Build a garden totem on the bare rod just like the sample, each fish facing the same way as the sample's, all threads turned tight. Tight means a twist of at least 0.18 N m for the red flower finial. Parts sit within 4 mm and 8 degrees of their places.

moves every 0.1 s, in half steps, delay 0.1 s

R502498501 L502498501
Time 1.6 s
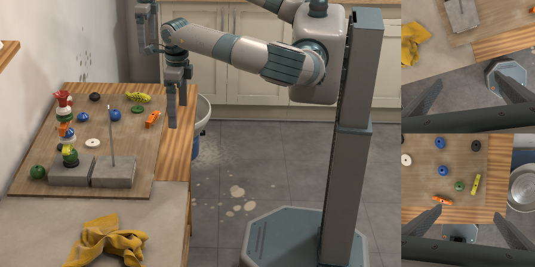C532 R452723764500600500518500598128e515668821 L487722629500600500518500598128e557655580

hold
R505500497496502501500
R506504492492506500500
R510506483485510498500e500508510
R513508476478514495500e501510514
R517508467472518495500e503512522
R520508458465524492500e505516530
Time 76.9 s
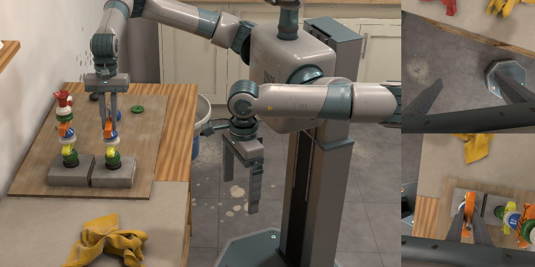C532 R432740640500599486400500501024e444666734 L530722531500600500461500592128e615655529

hold
hold
R502480508
R501448514
R501430539
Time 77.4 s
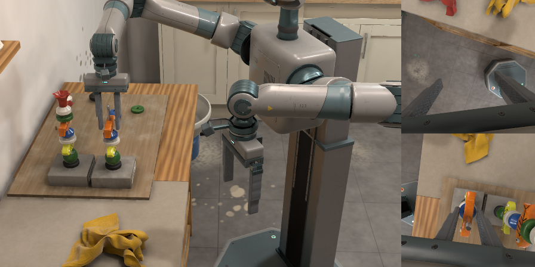C532 R432739640500599487400500501042e444666734 L529722531500600500461500592128e615655529

R503438578e514474571
R503460613498498500500e514488606
R504480633496494499500e516506632
R505492637491488498500e521522641
R505498635489484499500
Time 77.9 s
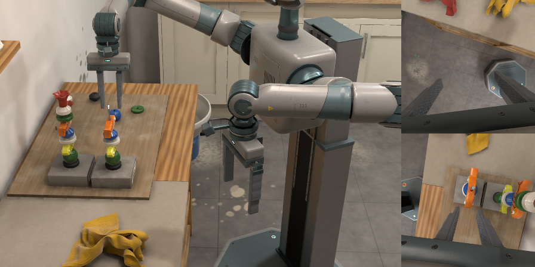C532 R432730658500599485400500499042e447662750 L530722531500600500461500592128e615655529

R506504632487482497530
R508512632485482498500
R508524632485482498500e547562641
R508534630485482498500e554566633
R507546626486482495500e556566618
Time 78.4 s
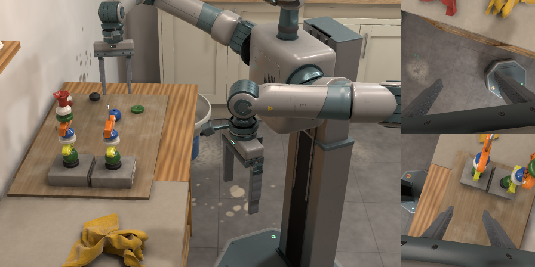C532 R433732685503597475401500486072e454672781 L530722531500600500461500592128e615655529

R507558620488482495500e561568611
R508564615488482495500e564564599
R508568614488482495500
R508568614488484495500
R508570614489484497500
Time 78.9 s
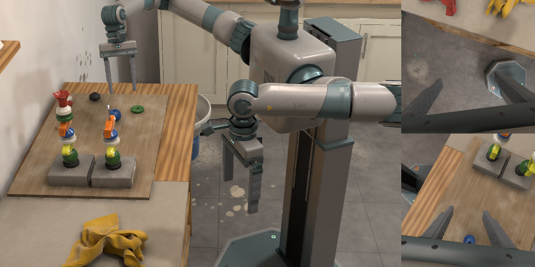C532 R435746712511593466404502472072e470689809 L529722531500600500461500592128e615655529

R508570614487484497500
R510568613487484497500
R508568615488484495500
R508568615488484495500
R508568614488484495500
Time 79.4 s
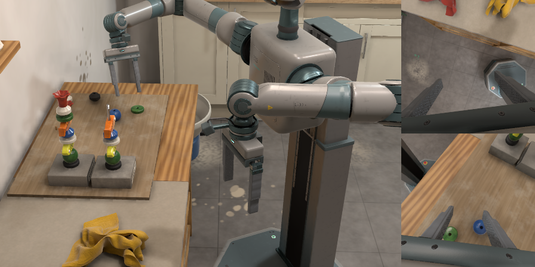C532 R436759734518590459407501462072e483697820 L529722532500600500461500592128e615655529

R508568614489484497500
R508564605489484497500
R508554591491486498500
R506540566494490500500
hold
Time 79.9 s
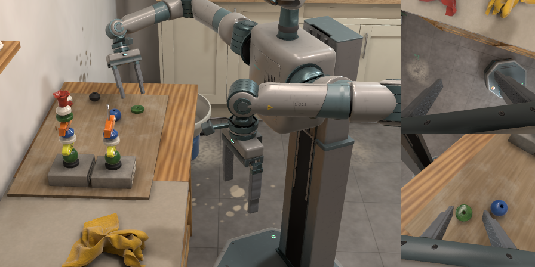C532 R437773756525585454412500452072e493702827 L529722532500600500461500592128e615655529

hold
R503500503
hold
R502498501500500500500
hold
hold
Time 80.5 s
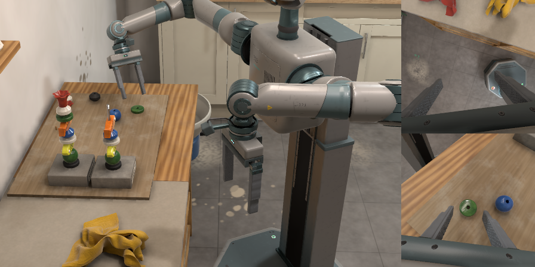C532 R437775759526585454413500451072e495703828 L529722532500600500461500592128e615655529

hold
hold
R503498497
R503498495
hold
hold
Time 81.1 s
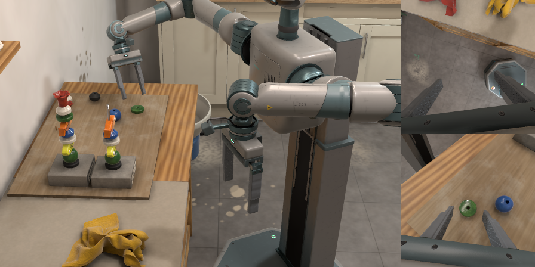C532 R437775758526585454413500451072e495703828 L529722532500600500461500592128e615655529

hold
hold
R509518487
R515538478
R519554468
R519554470
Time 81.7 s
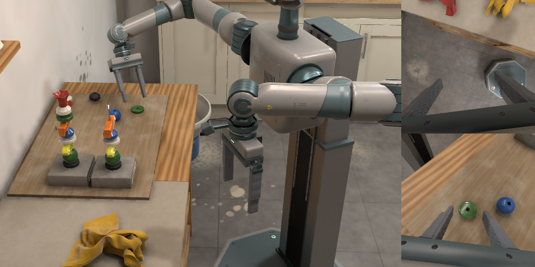C532 R439779755526585454413500451072e494703827 L529722532500600500461500592128e615655529

R517544475
R512530483
R508514490500500500500
hold
R502500500
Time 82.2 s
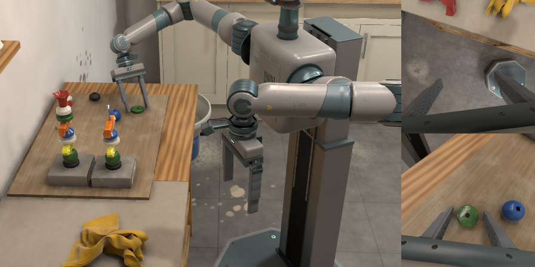C532 R441786752526585454413500451072e492704826 L529722532500600500461500592128e615655529

hold
R502498501500500500460
R502498501500500500460
R502498501500500500460
R502498500500500500490
R502498500500500500490
R502498500500500500490
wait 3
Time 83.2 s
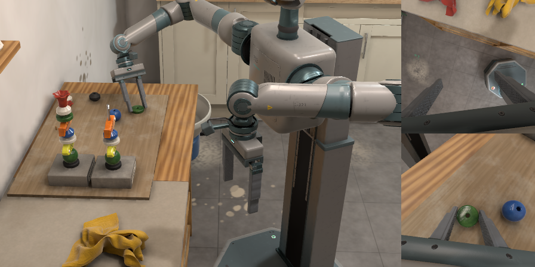C532 R441786752526585454413500451053e492704826 L529722532500600500461500592128e615655529

hold
R501462498
R500428492500502500500
R499396469500508500500
R498390443500516500500
R495398415500522500500
R494408394500528500500
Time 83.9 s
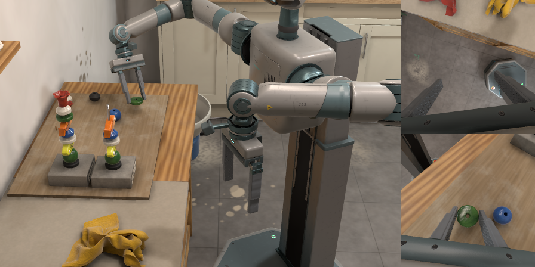C532 R440773748524585453411500454053e493703827 L529722532500600500461500592128e615655529

R492418385498530500500e461476477 Le500498500
R493422380498532500500
R492420378498534500500
R492418378498534500500
R493422380498532499500
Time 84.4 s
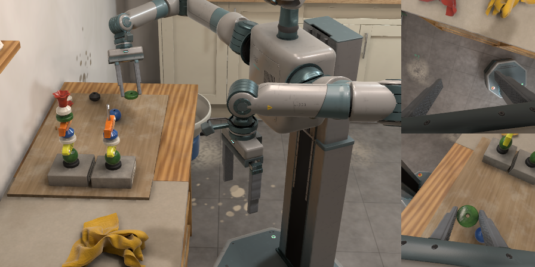C532 R438754722512585449403500477053e484697821 L529722532500600500461500592128e615655529

R491422383498532499500
R491422381498532500500
R491422383498534500500e434446432
R493422382498532500500e434438426
R492422385498532500500
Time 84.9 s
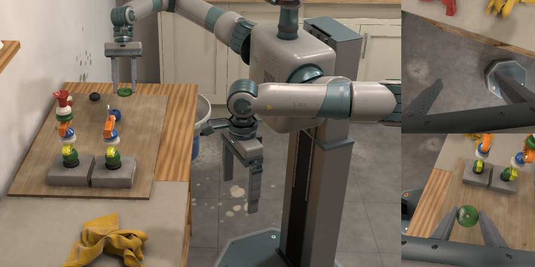C532 R436738697500585447400500500053e470687808 L529722531500600500461500592128e615655529

R492422385500532500500
R492424385500534500500
R491422383500534500500
R492422385498534500500e454418390
R492422385498532500500e463414385
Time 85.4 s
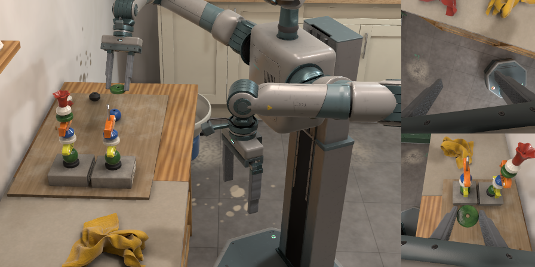C532 R434722673488585449403500523053e458672788 L529722531500600500461500592128e615655529

R494424384498532500500
R493436380498532500500
R493452380498530500500
R494482392499526502500
R495506415499518502500e485470405
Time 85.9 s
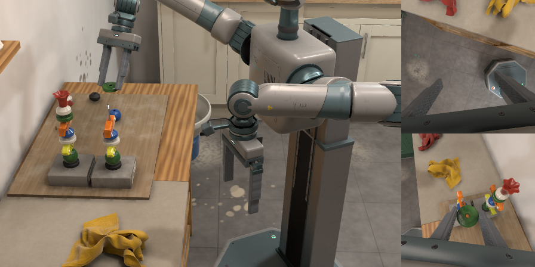C532 R432709648477585453411501545053e452656762 L530722531500600500461500592128e615655529

R498514449
R499510480498504500500
hold
hold
R501498504
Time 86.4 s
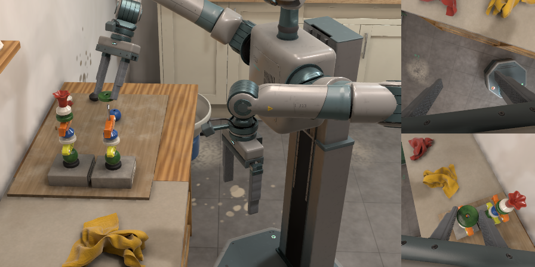C532 R431711638473585454414500550053e451654755 L529722531500600500461500592128e615655529

hold
hold
hold
R501498506
hold
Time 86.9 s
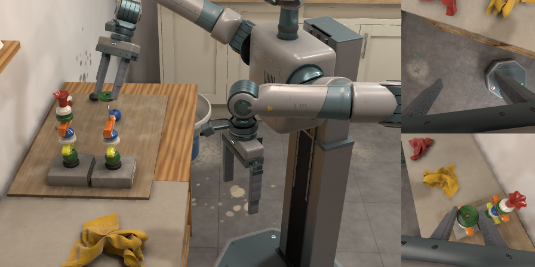C532 R431711638473585454414500550053e451654755 L530722531500600500461500592128e615655529

hold
hold
R501498504
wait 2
R501514504
R503528503
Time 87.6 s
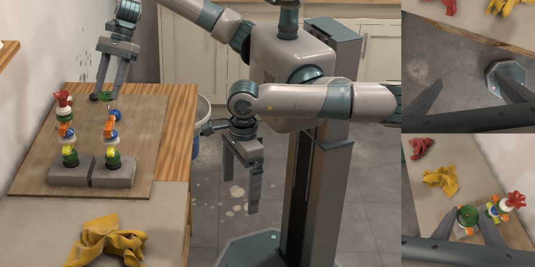C532 R431711639473585454414500550053e451655755 L530722531500600500461500592128e615655529

R503536503
R503532503
R501532504
R501538504
R501554504
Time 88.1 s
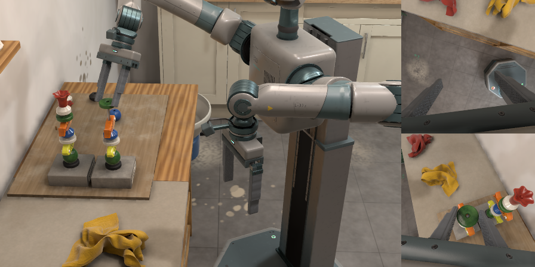C532 R431719639473585454414500550053e449658755 L530722531500600500461500592128e615655529

R501568504e486530495
R503564503
R503546503
R503524503
hold
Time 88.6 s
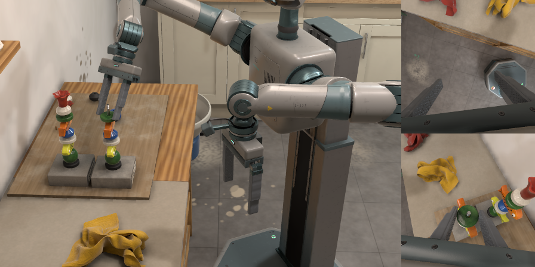C532 R431730639473585454414500550053e448663755 L529722531500600500461500592128e615655529

hold
hold
R500498502500500500520
hold
hold
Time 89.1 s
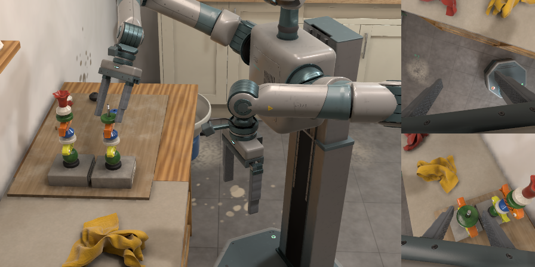C532 R431731639473585454414500550073e447663755 L530722531500600500461500592128e615655529

hold
R504496509
R518488533
R532480564500502500500
R532476597500508500500
R520480621500514500500e536498604
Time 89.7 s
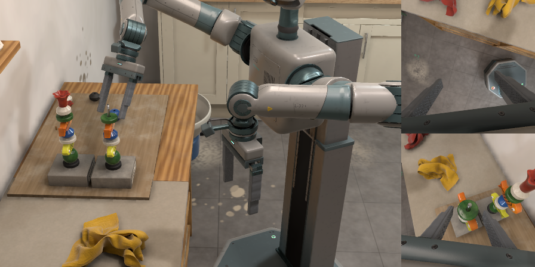C532 R434729645473585454414500551073e448663759 L529722531500600500461500592128e615655529

R487494629500524500500e537510606
R458508630500532500487e537518600
R439518627502538500500
R430522623502538500500
R428522623502540500500
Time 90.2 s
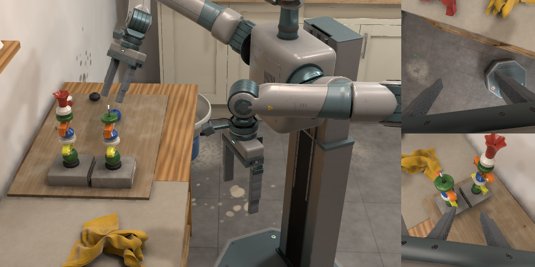C532 R427730673464585461427500569060e457667784 L529722531500600500461500592128e615655529

R428522623500540500500
R428524625500540500500e533538566
R430528625500540500500e534536562
R430532623500540500500e532536556
R429534621500540500500e531534550
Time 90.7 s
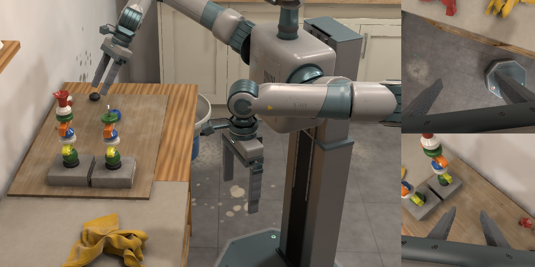C532 R412735698455585473450501586060e465675799 L530722531500600500461500592128e615655529

R431540620500538502500
R433544620502538501500
R434550617502538501500
R436554615502538500500
R437560612500536500500e516530523
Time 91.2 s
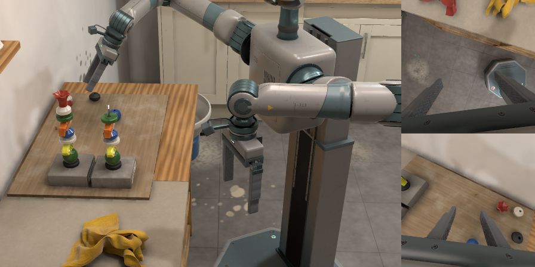C532 R397745723449585487475500597060e470684808 L529722531500600500461500592128e615655529

R439564612500536500500
R439564610500536502500
R441566610500536502500
R441566610500536502500
R441566610500534502500e498518500
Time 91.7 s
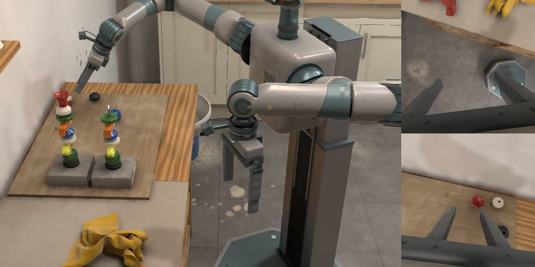C532 R385758743447585498498500600060e472689811 L529722531500600500461500592128e615655529

R441564612502534501500
R444562607502534501500
R451554595500532500500
R459546576500526500500
R475526549
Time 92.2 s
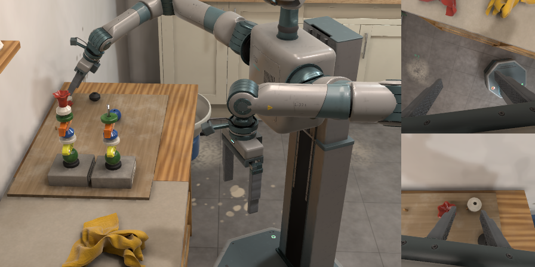C532 R373772766449585512524500597060e471693810 L529722532500600500461500592128e615655529

hold
R500500506500502502500
hold
R502498500
hold
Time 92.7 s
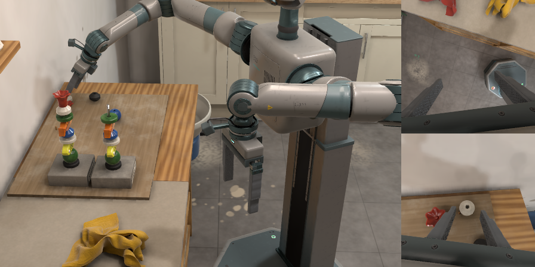C532 R371774769449585514527500596060e471694810 L529722532500600500461500592128e615655529

hold
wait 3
R490518500
R476538504
R467554506
R467556508e469508468
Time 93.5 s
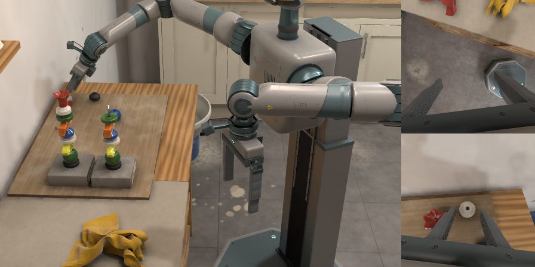C532 R369778770449585514527500596060e469695809 L530722532500600500461500592128e615655529

R475544508
R485528506
R493514504
R498504500
hold
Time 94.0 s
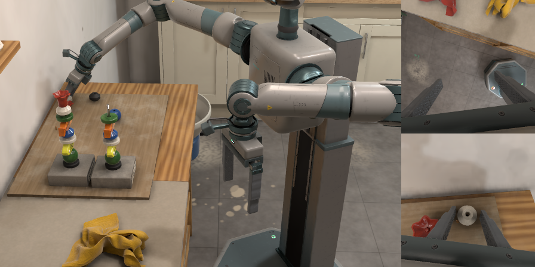C532 R364785771449585514527500596060e465696804 L529722532500600500461500592128e615655529

hold
R502498500500500500460
R502498500500500500460
R502498501500500500460
hold
R502496501500500500460
R502496500500500500490
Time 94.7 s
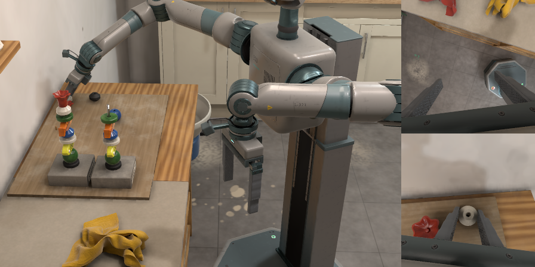C532 R364786771449585514527500596043e465696804 L529722532500600500461500592128e615655529

R502496500500500500490
R502496500500500500490
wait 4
R503462497
R506426490500498500500
R518396467500492500500
R533392440500484500500
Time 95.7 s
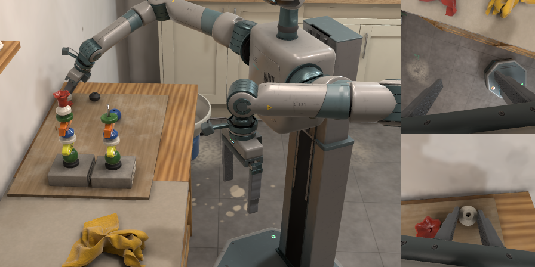C532 R364779770449585514526500597043e467694806 L529722532500600500461500592128e615655529

R546406412500478500500e510468506
R554420394500474500500e504466499
R558430385500472500500
R561434380500470500500
R561434380500470500500
